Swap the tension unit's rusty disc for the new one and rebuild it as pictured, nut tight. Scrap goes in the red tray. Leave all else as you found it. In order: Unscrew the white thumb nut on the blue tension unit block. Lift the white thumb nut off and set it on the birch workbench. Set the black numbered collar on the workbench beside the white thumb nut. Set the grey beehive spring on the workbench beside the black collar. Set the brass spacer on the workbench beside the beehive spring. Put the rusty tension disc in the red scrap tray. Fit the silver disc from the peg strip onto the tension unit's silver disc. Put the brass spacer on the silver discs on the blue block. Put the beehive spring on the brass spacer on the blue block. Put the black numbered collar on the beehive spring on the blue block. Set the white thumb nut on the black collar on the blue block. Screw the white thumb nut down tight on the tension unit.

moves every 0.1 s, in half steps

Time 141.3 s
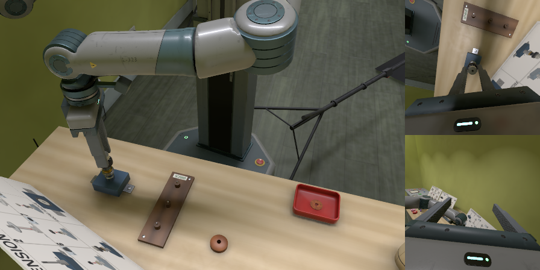C544 R414520423532507405405501468128e361593499 L442643381500600500519500402033e527568378

L501498502500358500500
L502498503501358502500
L501498502500358500500e501522507
L503500500498358501500
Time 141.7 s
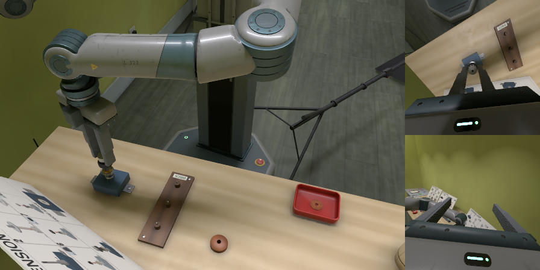C544 R414520423532507405405501468128e361592499 L442643381500600500585500447033e527571379

L503498500500358500500
L504498502500358500500e499524508
L501498502501358502500
L503498500498358501500
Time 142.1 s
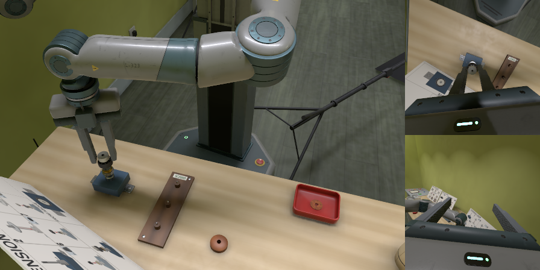C544 R414520423532507405405501468128e361592499 L442643381500600501597500526033e527575380

L501498502498358501500e499528511
L502498503500358500500
L501498502500382500500
L503500500500426500500
